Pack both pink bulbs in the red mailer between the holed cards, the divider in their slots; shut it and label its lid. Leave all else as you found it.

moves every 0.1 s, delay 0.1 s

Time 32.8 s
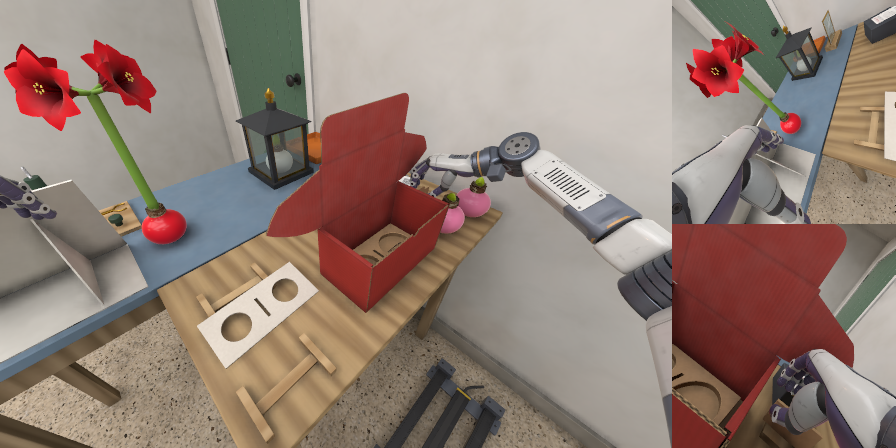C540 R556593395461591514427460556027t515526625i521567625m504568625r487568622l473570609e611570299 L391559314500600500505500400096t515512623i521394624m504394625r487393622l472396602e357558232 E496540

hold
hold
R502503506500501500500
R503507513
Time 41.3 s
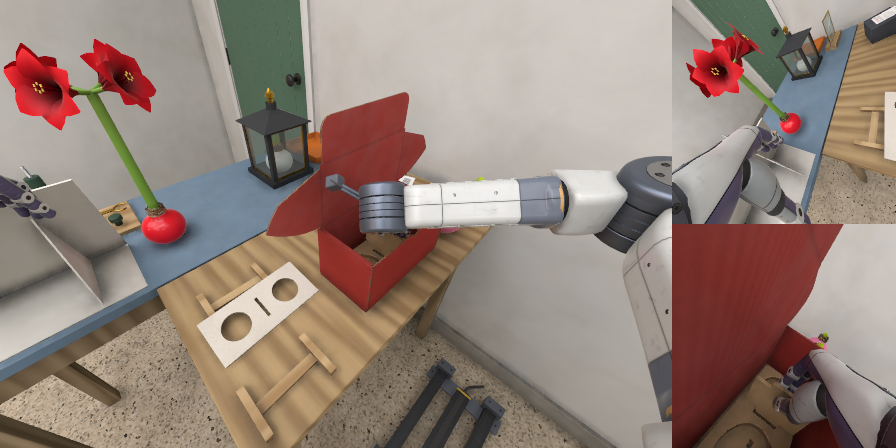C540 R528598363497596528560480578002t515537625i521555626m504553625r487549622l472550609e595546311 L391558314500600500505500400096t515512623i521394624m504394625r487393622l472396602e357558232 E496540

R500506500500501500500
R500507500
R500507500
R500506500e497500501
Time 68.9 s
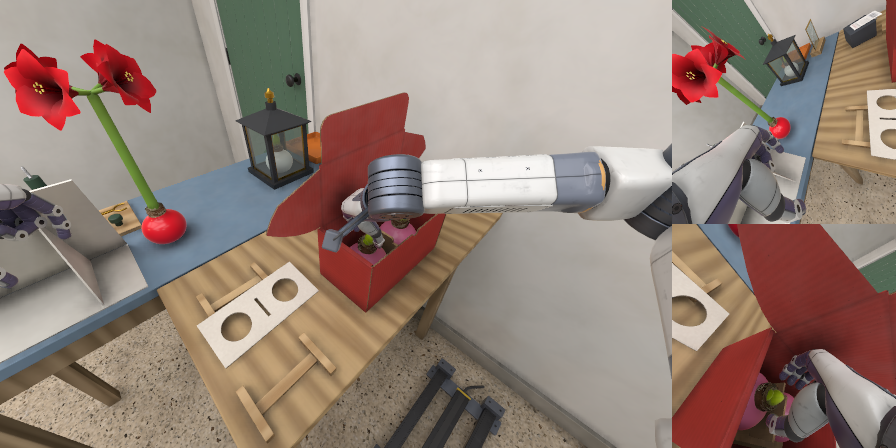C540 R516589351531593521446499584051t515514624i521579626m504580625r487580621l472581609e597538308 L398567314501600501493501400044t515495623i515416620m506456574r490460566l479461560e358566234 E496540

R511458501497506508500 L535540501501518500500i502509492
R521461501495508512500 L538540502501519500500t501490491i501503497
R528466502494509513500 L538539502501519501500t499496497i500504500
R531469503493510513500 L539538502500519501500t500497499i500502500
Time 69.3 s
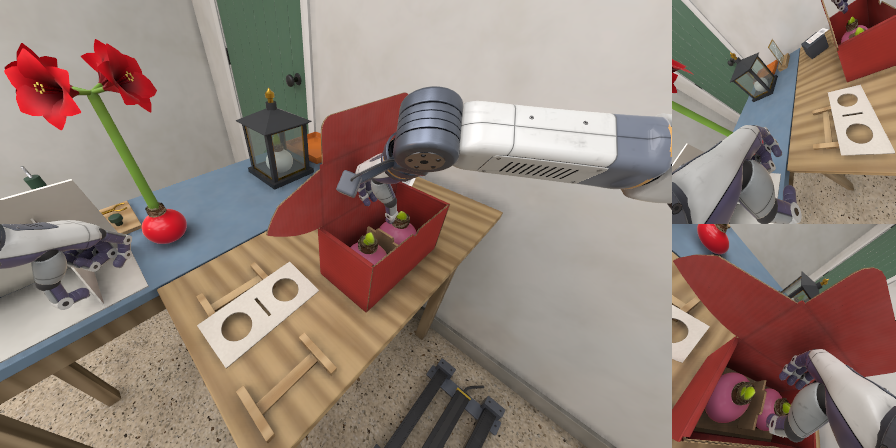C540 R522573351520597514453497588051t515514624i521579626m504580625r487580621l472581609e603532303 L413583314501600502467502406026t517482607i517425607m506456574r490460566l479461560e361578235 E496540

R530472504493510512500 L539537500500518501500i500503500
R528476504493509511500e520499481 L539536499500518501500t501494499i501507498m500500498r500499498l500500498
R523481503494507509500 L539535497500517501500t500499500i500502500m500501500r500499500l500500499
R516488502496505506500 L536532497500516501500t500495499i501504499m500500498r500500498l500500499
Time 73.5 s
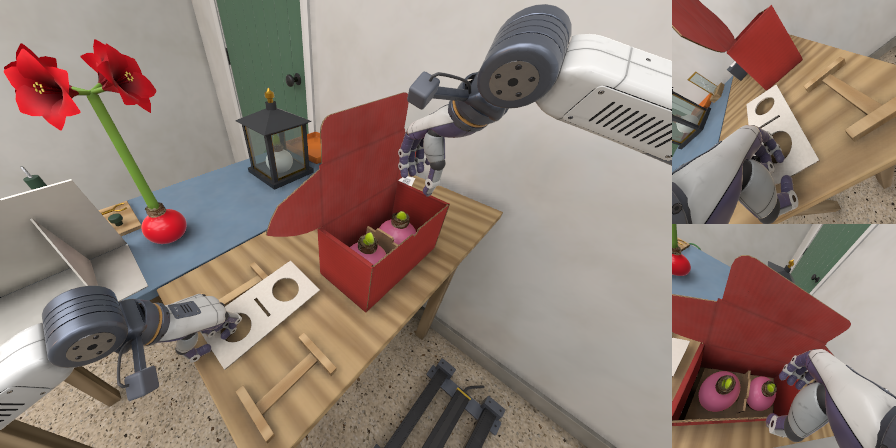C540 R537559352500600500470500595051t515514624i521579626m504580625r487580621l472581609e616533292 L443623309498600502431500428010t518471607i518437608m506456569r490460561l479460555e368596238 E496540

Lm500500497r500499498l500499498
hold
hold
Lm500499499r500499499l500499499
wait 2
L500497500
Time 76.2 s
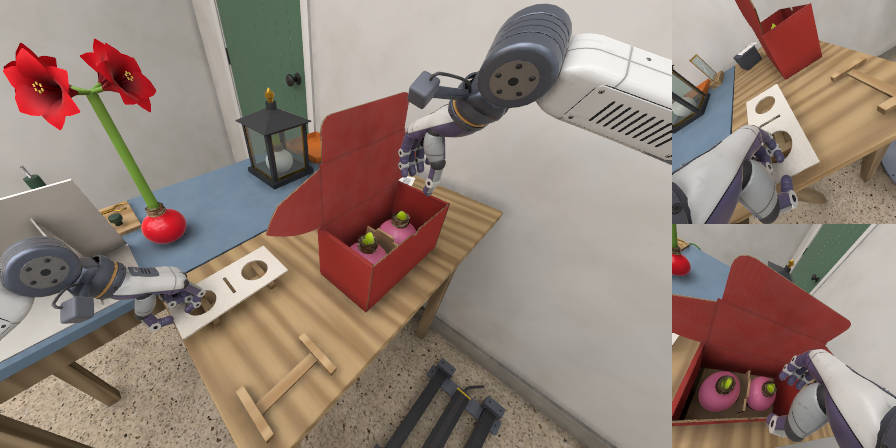C540 R537559352500600500470500595051t515514624i521579626m504580625r487580621l472581609e616533292 L424616319506599486429495430010t518471607i518436608m506456564r490458558l478459552e365589241 E496540

L500512500
L500510500
L500506500
hold
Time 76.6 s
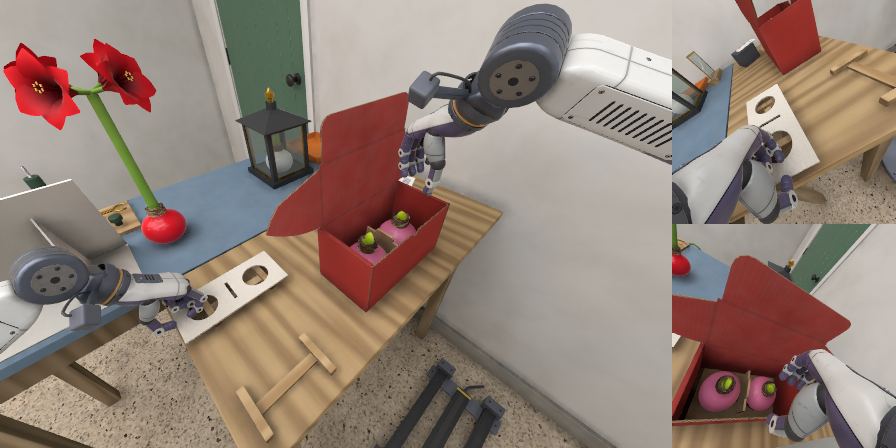C540 R537559352500600500470500595051t515514624i521579626m504580625r487580621l472581609e616533292 L424621319506599487429495430010t517471607i518436608m506456564r490458558l478459552e365590240 E496540

hold
Lt501498499i500504499
Lt500499500i500501500
Lt500501500i500499500
Lt499504501i500497500
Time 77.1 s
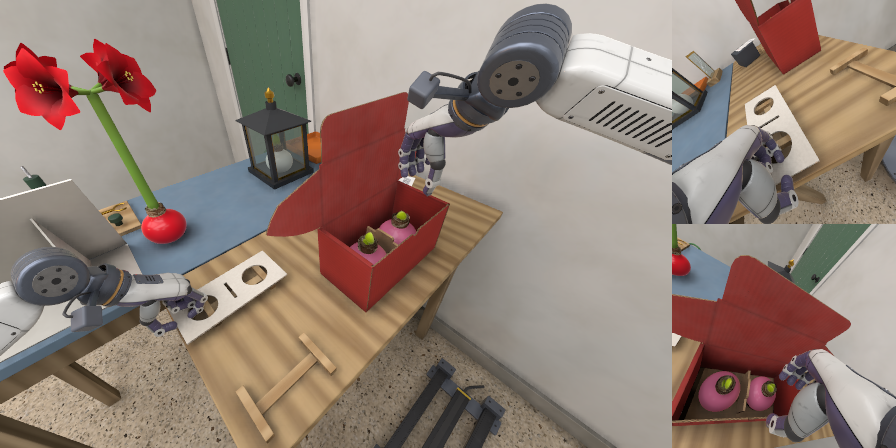C540 R537559352500600500470500595051t515514624i521579626m504580625r487580621l472581609e616533292 L424621319506599487429495430010t518471607i518436608m506456564r490458558l478459552e365590240 E496540

Lt499506501i500495500
Lt499509499i499490499m500501504r500500502l500500502
L500500500499500500500t499506499m500501507l500501503
Lm500501507r500501506
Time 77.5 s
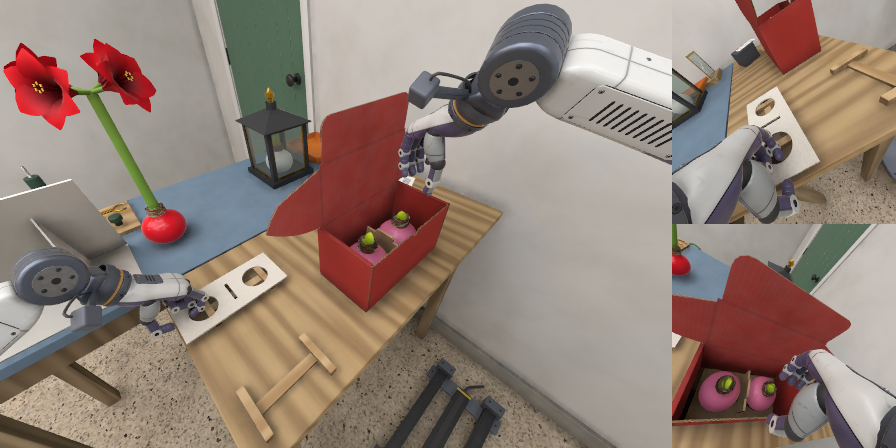C540 R537559352500600500470500595051t515514624i521579626m504580625r487580621l472581609e616533292 L424621319506599487429495430019t517477608i518431608m506456565r490458558l478459552e365590240 E496540

Lm500500506l501503504
Lr500501505l501502503
Ll501501503
hold
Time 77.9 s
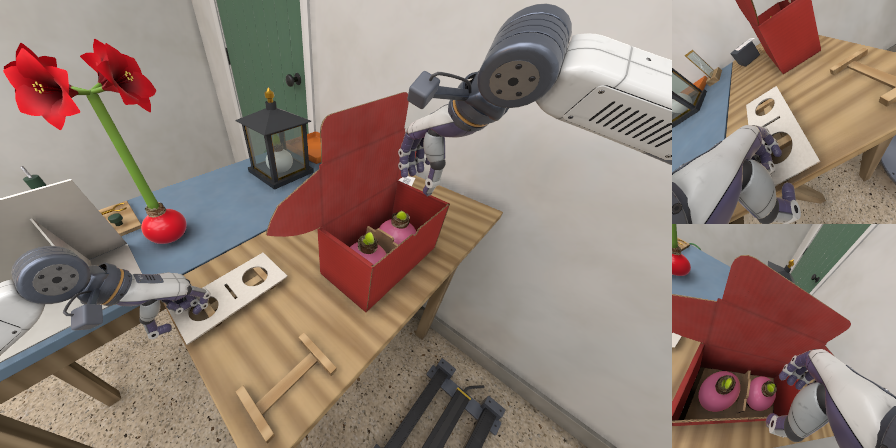C540 R537559352500600500470500595051t515514624i521579626m504580625r487580621l472581609e616533292 L424621319506599486429494430025t516481607i517425607m506457573r490459564l479461557e365590240 E496540

Lr500500501l500500502
L500499500
hold
hold
hold
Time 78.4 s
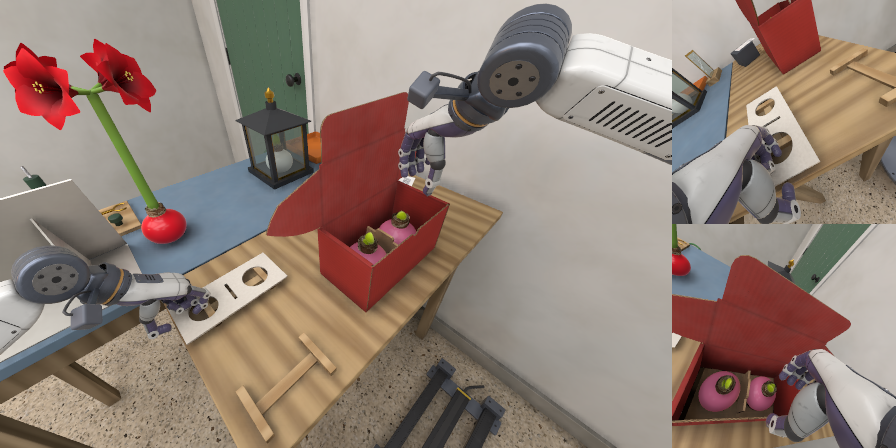C540 R537559352500600500470500595051t515514624i521579626m504580625r487580621l472581609e616533292 L424621319506599486429494430025t516481607i517425607m506457574r490460566l479461559e365590240 E496540

Ll500499500
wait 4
R495499495t500489500i500512500m500511500r500512500l500510499 L500493500
R489498489t500484500i500516500m500515500r500516500l501513498 L500486500
R479496480501499499500t500486500r500514500 L499474500
R470494472502499498500 L498465499501499500500
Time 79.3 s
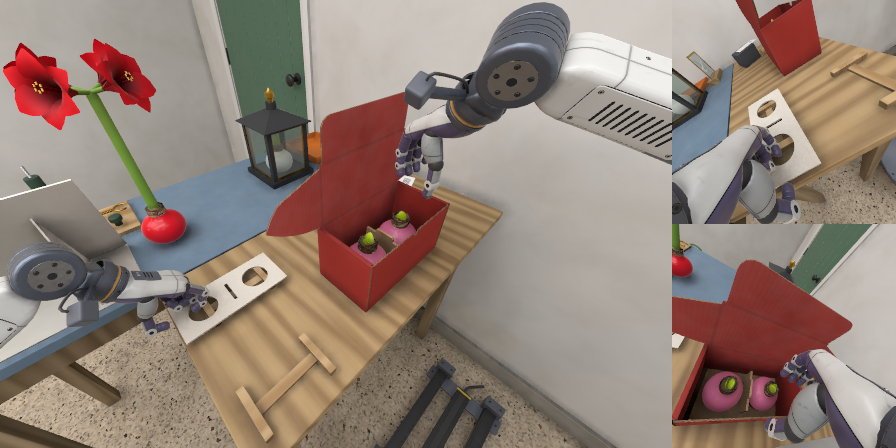C540 R534559350500600500469500595069t515505625i521590626m504589626r487589622l472590608e615532292 L424618319506599486429494430025t516481607i517425607m506457574r490460566l479461559e365590241 E496540

R462493467502498497500l500501500 L491460493504495500500
R459493466502498497500l500501500e474477513 L483462486505491500500e487471474
R461493469501498497500l499502499 L478468482505490501500e493484469
R464493473501498498500 L475475482505490501500e503509473
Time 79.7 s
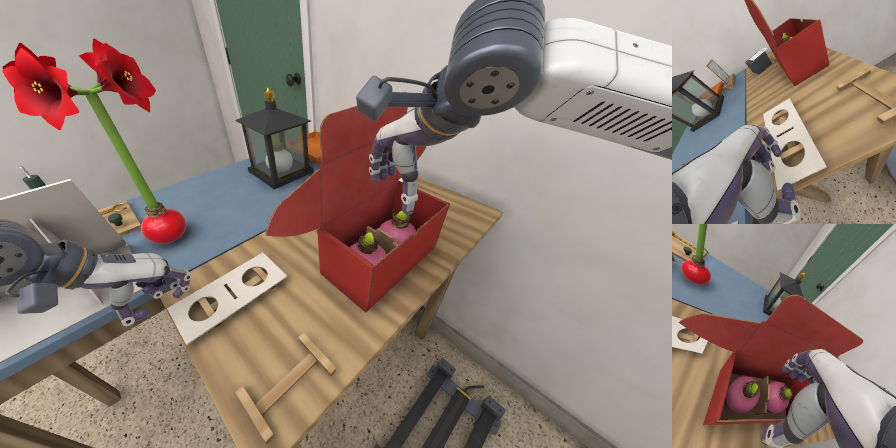C540 R520556338504600503467498594082t515498624i521595626m504595625r487596621l473595607e607525297 L420603316507599491433497425025t516481607i517425607m506457574r490460566l479461559e361581237 E496540

R463494476501497498500 L471479481504490501500
R459494476501497498500 L465479479503488501500
R453492474500496498500 L460479477502487502500
R450493475500495498500 L458481476502486503500
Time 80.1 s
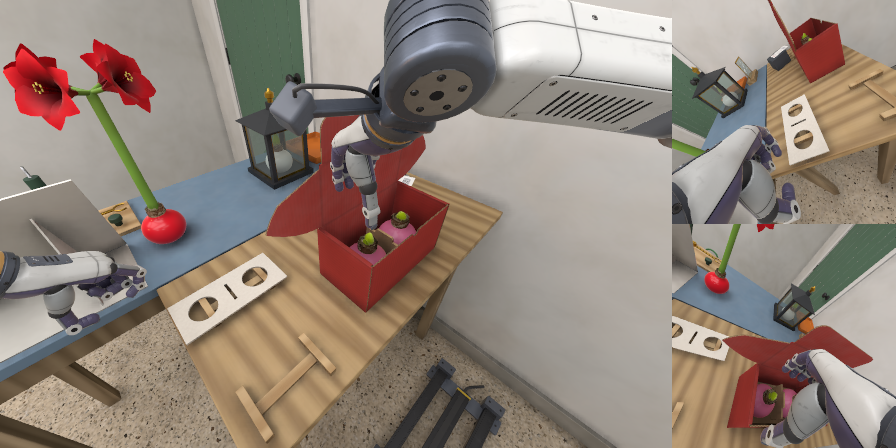C540 R504554328507600505464498593082t515498624i521595626m504595625r487596621l473593608e593517302 L408593309506600498446502416025t516481607i517425607m506457574r490460566l479461559e364588226 E496540

R449496479501495498500e449481508 L459483478501486503500
R448500484501495498500e448484506 L462487481500486503500
R448506488500494498500e448491506 L468491484499489503500
R448514493500493499500e450499507 L477494489498492503500
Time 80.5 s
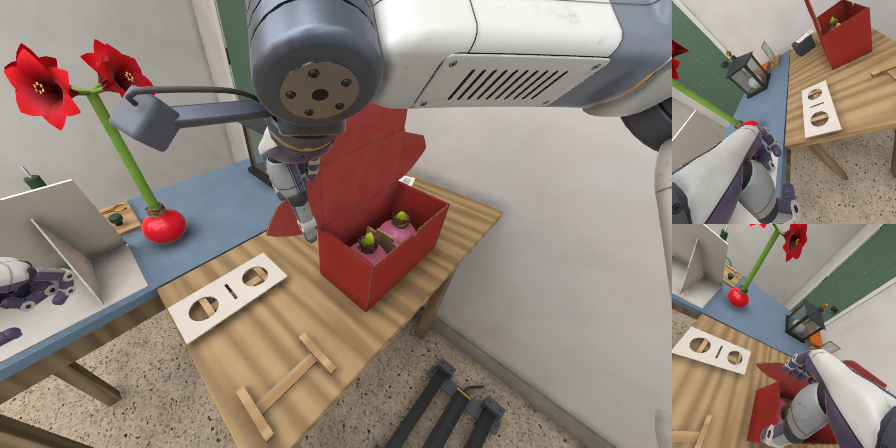C540 R484552319510599506458498591082t515498624i521595626m504595625r487596621l473593608e572509306 L392586300503600502463503407025t516481607i517425607m506457574r490460566l479461559e368596221 E496540

R451522499501493499500 L486496494499495502500e498495494
R456530504501493499500 L494498498
R462536508500493499500
R468541512500493500500 L500500500
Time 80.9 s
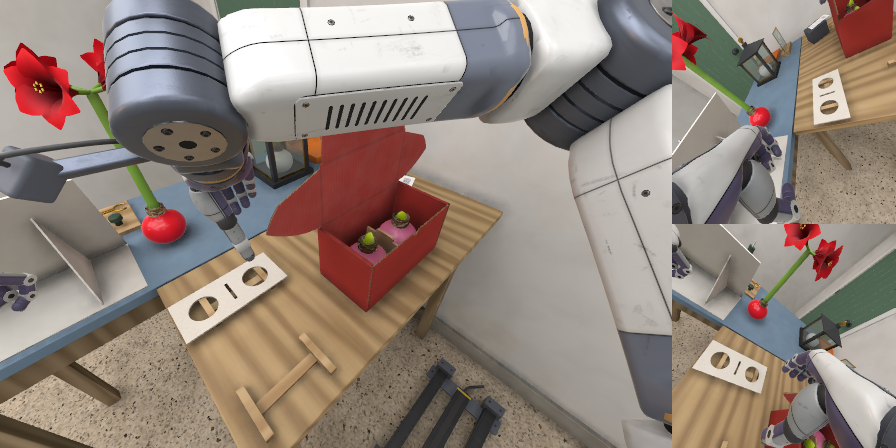C540 R463560318512599508449499586082t515498624i521595626m504595625r487596621l473593608e553511310 L385584297500600501471501404025t516481607i517425607m506457574r490460566l479461559e368595219 E496540

R473546515500493500500
R477548516500493500500
R480548516500494500500e485543515
R483550517500494500500e488553516
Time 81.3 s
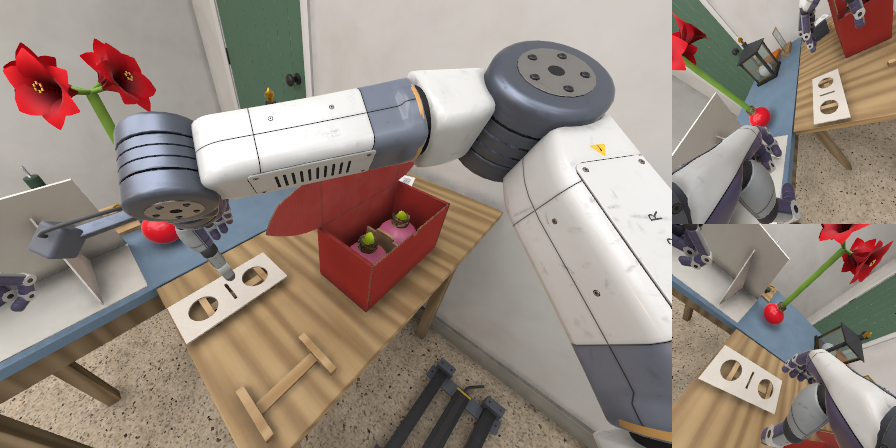C540 R451578323512599508441501581082t515498624i521595626m504595625r487596621l473593608e542522314 L385584297500600501471501404025t516481607i517425607m506457574r490460566l479461559e368595219 E496540

R487550518500494500500e492558514
R489548517500494500500e496556510
R492539513501495500500e499548506
R495528509501496500500e500537503
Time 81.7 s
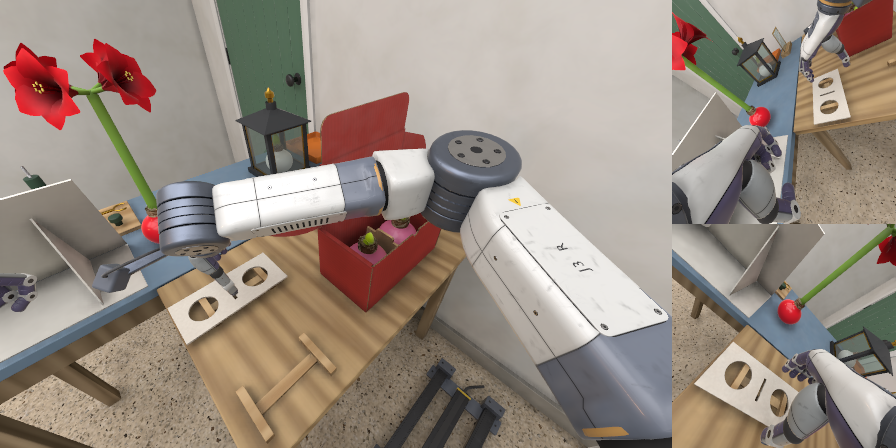C540 R445598330512599509434502575082t515498624i521595626m504595625r487596621l473593608e538544320 L385584297500600501471501404025t516481607i517425607m506457574r490460566l479461559e368595219 E496540

R497517505e501521501
R499507503500499500500
R500502501
hold
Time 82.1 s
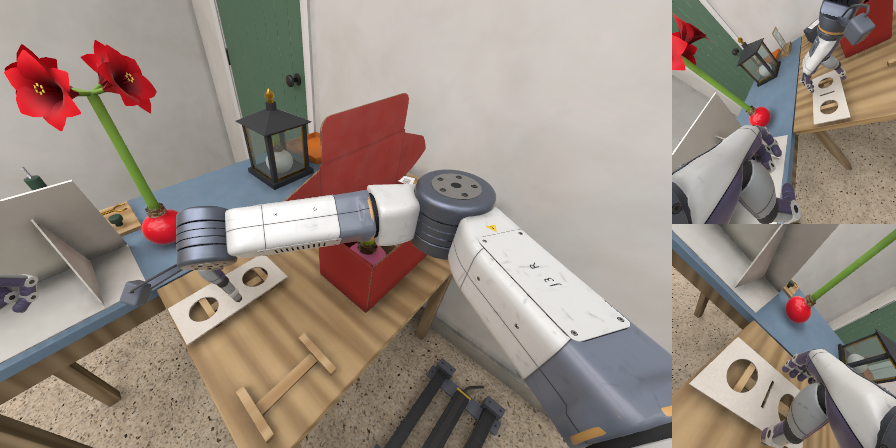C540 R443606333512599510431501572082t515498624i521595626m504595625r487596621l473593608e538554320 L385585297500600501471501404025t516481607i517425607m506457574r490460566l479461559e368595219 E496540

hold
R500500500i500504499m500510499r500507499l499503499
Ri501510498m501510499r499510498
Ri501510498m501510499r499510498
Ri501510497m500510498r499510497
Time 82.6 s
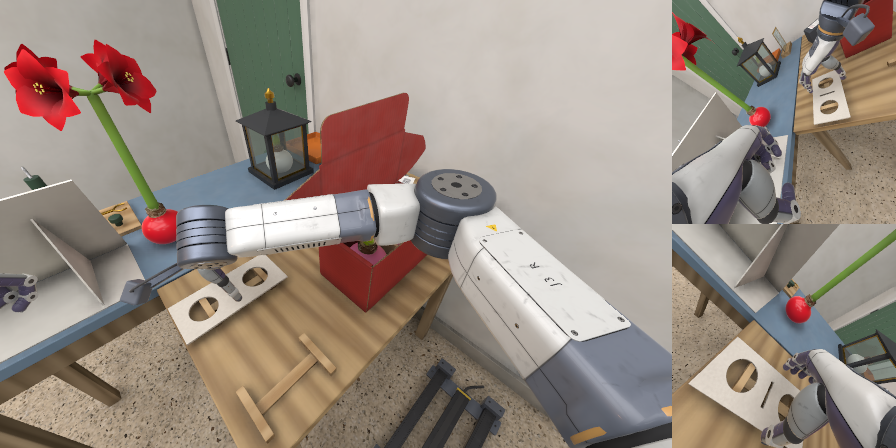C540 R443606333512599510431501572090t515498624i522602625m504603625r487603620l472595607e538554320 L385585297500600501471501404025t516481607i517425607m506457574r490460566l479461559e368595219 E496540

Ri500510497m500510498r499510497
Ri500509496m500510497r500509497
Ri500509496m500507499r500506498
Ri501508496m500505499r500505498
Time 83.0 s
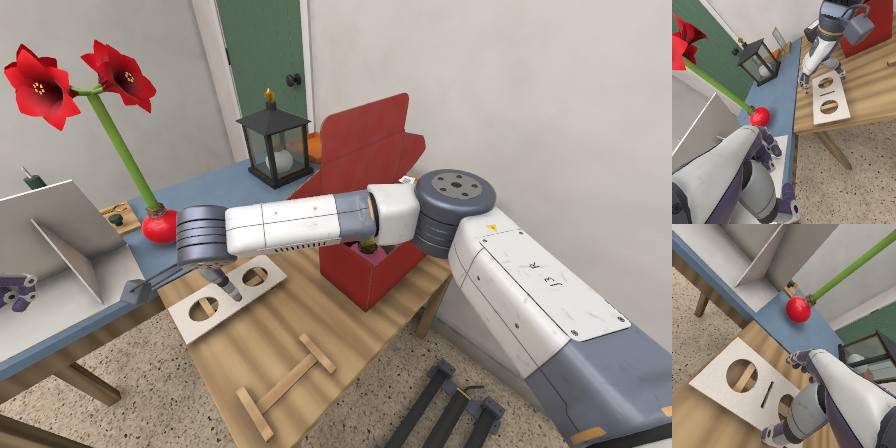C540 R443606333512599510431501572096t515498625i522614620m504615622r486615617l472596607e538554320 L385585297500600501471501404025t516481607i517425607m506457574r490460566l479461559e368595219 E496540

Ri501508496m500504500
Ri501506497m500504500r500503499
Rr500502500
Rm500504499r500502500
Ri500503498m500504499r500502500
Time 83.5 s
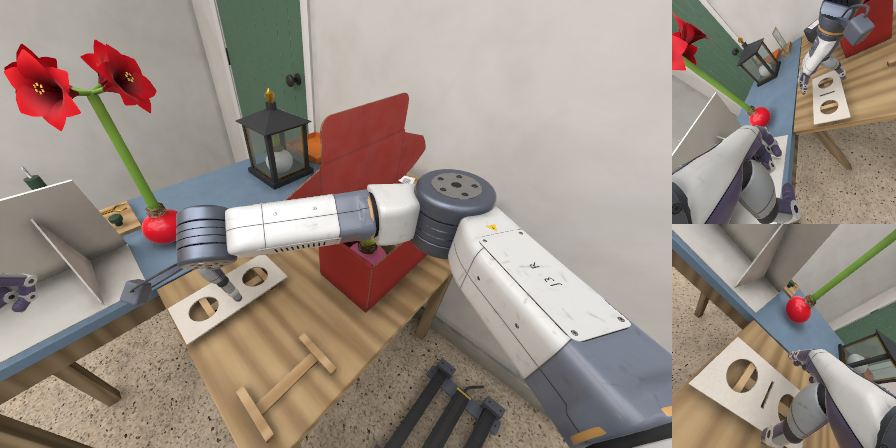C540 R443606333512599510431501572096t515498624i523623616m504622622r486620615l472596607e538554320 L385585297500600501471501404025t516481607i517425607m506457574r490460566l479461559e368595219 E496540

R500503500r500502499
R500507500m500503499r500503499
R501513501
R501519501m500501500e502520500
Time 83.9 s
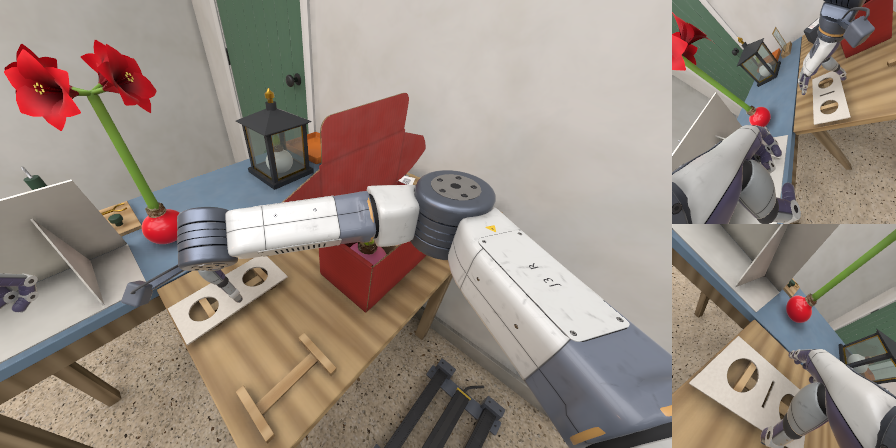C540 R443608333512599510431502572096t515498624i523624615m504626621r486623614l472596607e538555320 L385585297500600501471501404025t516481607i517425607m506457574r490460566l479461559e368595219 E496540

R501522501501500500500r499502499e501527499
R500522501e500523498
R500519501
R500516499r500501500
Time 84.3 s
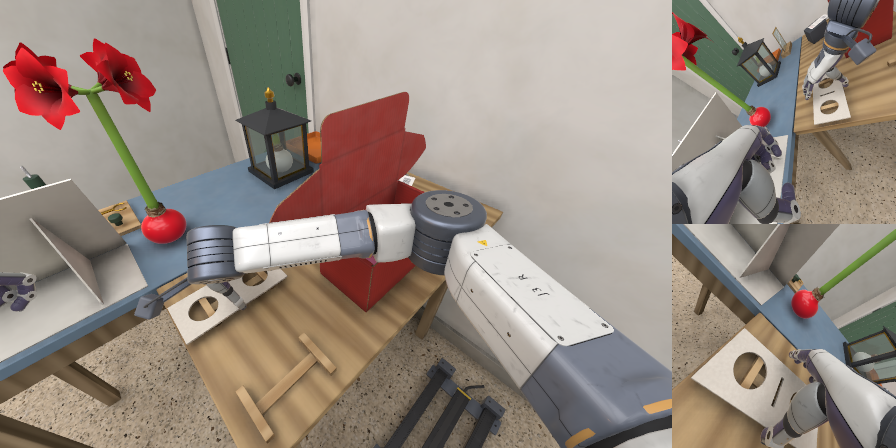C540 R444616333512599510431501572096t515498624i523625615m504627621r485625613l472596607e538563320 L385584297500600501471501404025t516481607i517425607m506457574r490460566l479461559e368595219 E496540

R500510499e501512499
R500505500
hold
hold
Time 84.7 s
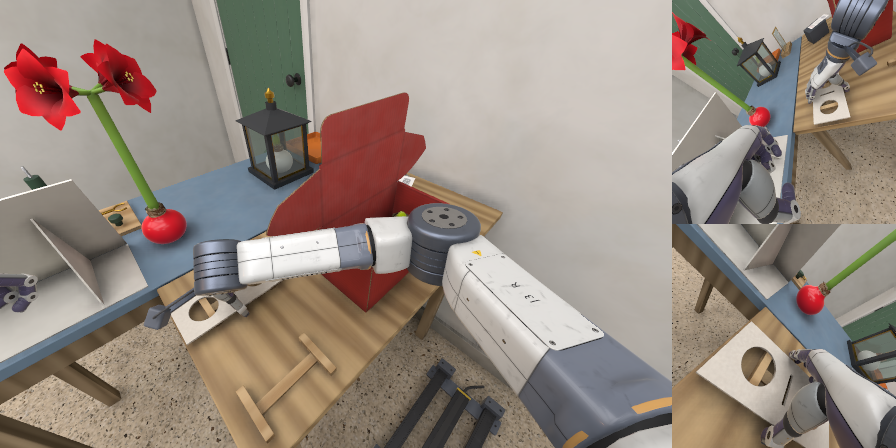C540 R444620333512599510431501572096t515498624i523625615m504627621r485627613l472596607e538568319 L385584297500600501471501404025t516481607i517425607m506457574r490460566l479461559e368595219 E496540

hold
Ri499495503m500494502r501495503
Ri499493504m500492503r502493504
Ri499493504m500492503r501493504
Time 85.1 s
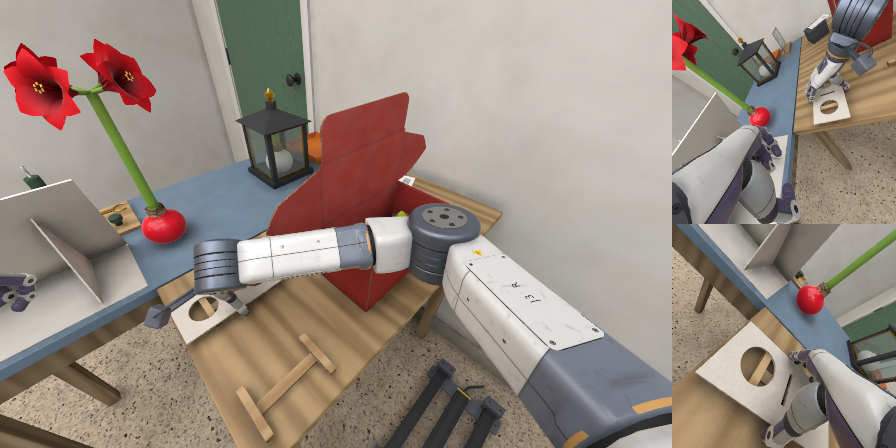C540 R444620334512599510431501572096t515498624i523621617m504624622r486624615l472596607e538567319 L385584297500600501471501404025t516481607i517425607m506457574r490460566l479461559e368595219 E496540

Ri499495503m500492503r501493504
Rr500494503
Ri500496502m500495501
Ri500495502
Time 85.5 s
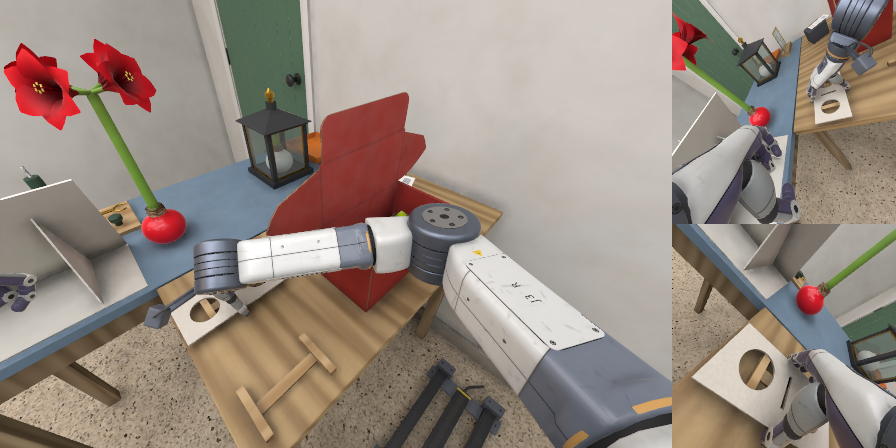C540 R444620334512599511431501572096t515496624i522616620m504615625r487615620l472596607e538567319 L385584297500600501471501404025t516481607i517425607m506457574r490460566l479461559e368595219 E496540

Ri500494503m500498500r500499500
Ri500494503m500498500r500499500
Ri501496502m500498500r500499500
hold
hold
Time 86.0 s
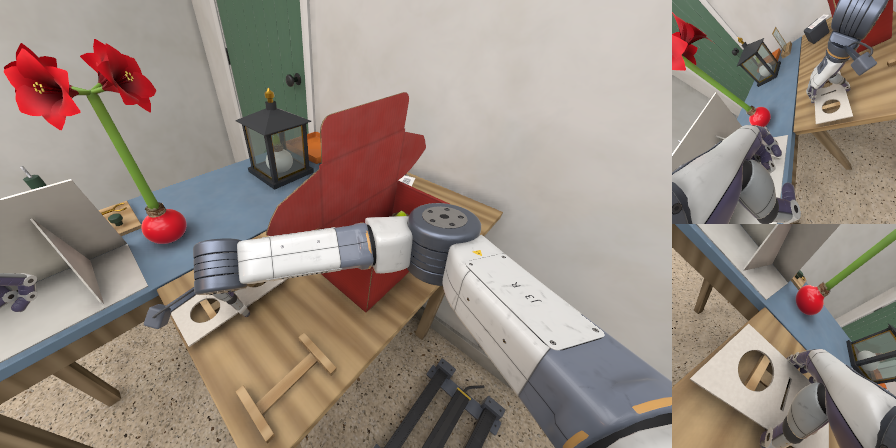C540 R444620334512599511431501572096t515495624i522614621m504611625r487613620l472596607e538567320 L385584297500600501471501404025t516481607i517425607m506457574r490460566l479461559e368595219 E496540

R499494500499500500500
R499485500
R500472500
R500462500500499500500
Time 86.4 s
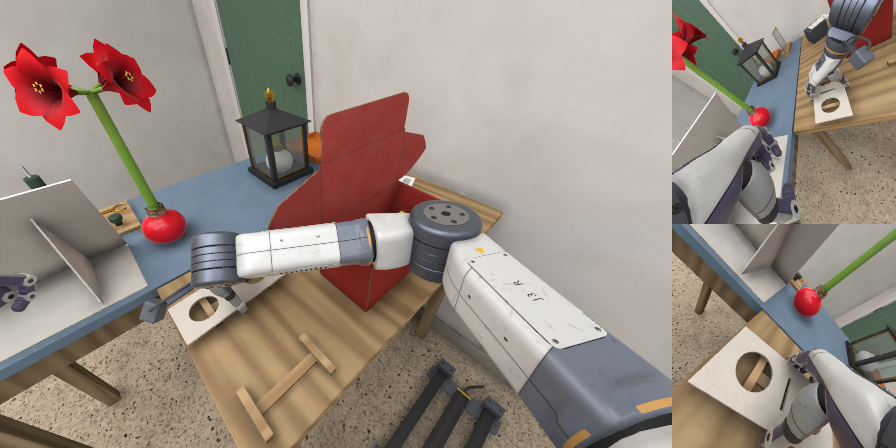C540 R444616334512599510431501572096t515494624i523613621m504611625r487613620l472596607e538566320 L385584297500600501471501404025t516481607i517425607m506457574r490460566l479461559e368595219 E496540

R502452501502497501500
R504447503503496501500e508462503 Le500500500
R506444504503496501500e509450501
R506443504503497501500e512445498
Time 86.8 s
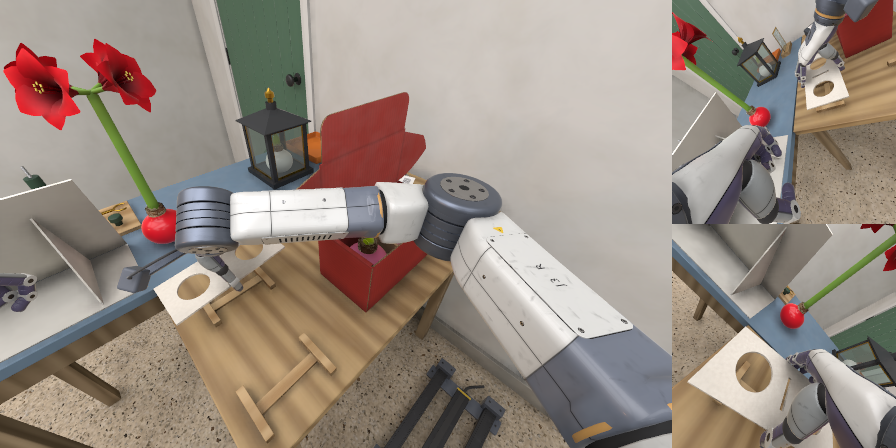C540 R445596334510599513428498570096t515494624i523613621m504611625r487613620l472596607e540556321 L385584297500600501471501404025t516481607i517425607m506457574r490460566l479461559e368595219 E496540

R507444504502498501500e513454496
R509444504501498501500e511464495
R510444504e510472495
R511444504501499501500e509473494
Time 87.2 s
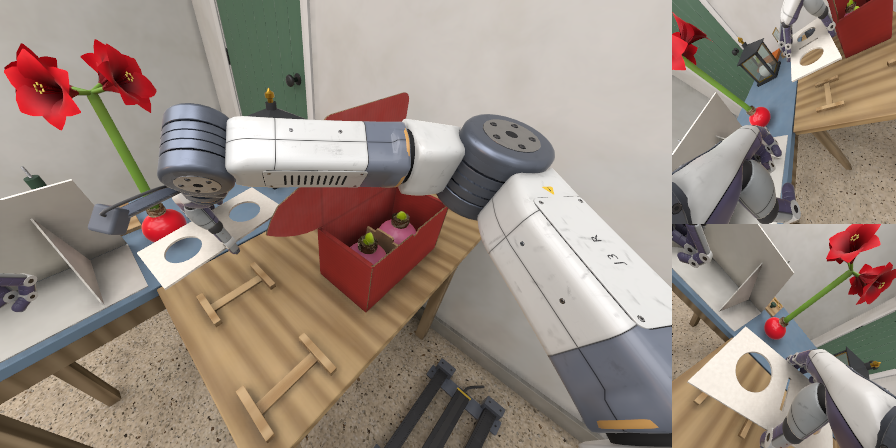C540 R448573336508598516426495567096t515494624i523613621m504611625r487613620l472596607e544537319 L385584297500600501471501404025t516481607i517425607m506457574r490460566l479461559e368595219 E496540

R512446503e509474493
R514446503
R515445503
R516445503
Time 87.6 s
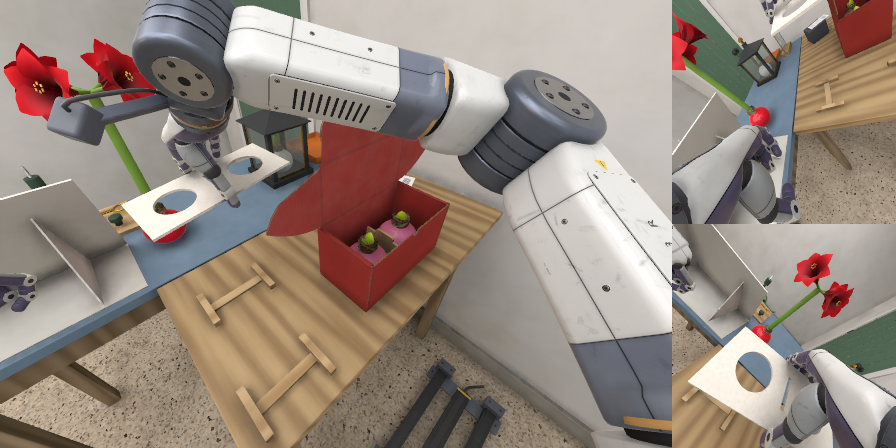C540 R453550337507598517426494566096t515494624i523613621m504611625r487613620l472596607e548526317 L385584297500600501471501404025t516481607i517425607m506457574r490460566l479461559e368595219 E496540

R518447502
R520448502
R522449502499501499500e509475487
R525450501
